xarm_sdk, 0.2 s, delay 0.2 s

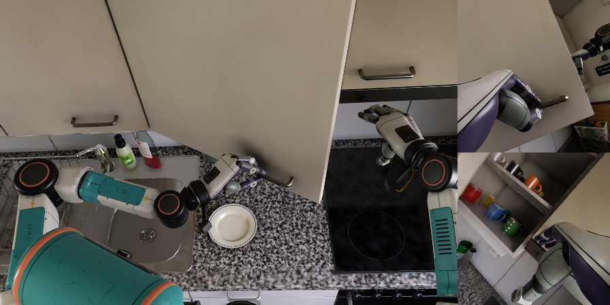R 440 -498 614, 54 20 -82, 77 28 57, 93, tips 15 -10 122, 21 103 119, 4 105 123, -13 105 119, -28 102 98. L 387 -238 554, 26 -82 -50, -52 32 -79, 2, tips 15 -38 121, 22 -57 122, 3 -53 123, -12 -50 119, -26 -64 107. Camera -185 -243 1362, 62 8 -78, 2 -100 -8
right.set_servo_cartesian([440.2, -498.4, 614.2, 145.2, 0.1, 110.1])
right.set_gripper_position(850)
right.move_thumb(14.9, -9.8, 122.0)
right.move_index(21.2, 103.4, 119.0)
right.move_middle(4.0, 105.1, 122.9)
right.move_ring(-12.5, 105.5, 119.4)
right.move_little(-28.4, 101.6, 98.4)
left.set_servo_cartesian([387.2, -238.4, 554.3, -122.2, -20.1, -150.1])
left.set_gripper_position(18)
left.move_thumb(15.4, -38.2, 121.2)
left.move_index(21.7, -56.8, 121.6)
left.move_middle(3.1, -53.5, 122.9)
left.move_ring(-11.9, -50.3, 119.4)
left.move_little(-25.6, -64.0, 107.5)

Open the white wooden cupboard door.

right.set_servo_cartesian([440.3, -497.8, 614.4, 145.2, 0.1, 110.1])
right.move_thumb(14.8, -9.7, 122.0)
right.move_index(21.3, 103.4, 119.1)
right.move_middle(3.9, 105.1, 122.9)
right.move_ring(-12.6, 105.3, 119.5)
right.move_little(-28.4, 101.5, 98.4)
left.set_servo_cartesian([318.2, -172.4, 552.8, -122.5, -20.6, -164.9])
left.set_gripper_position(0)
left.move_thumb(21.2, -77.9, 94.3)
left.move_index(19.2, -31.0, 109.6)
left.move_middle(5.2, -38.8, 114.6)
left.move_ring(-11.4, -46.8, 117.9)
left.move_little(-28.9, -61.9, 107.4)
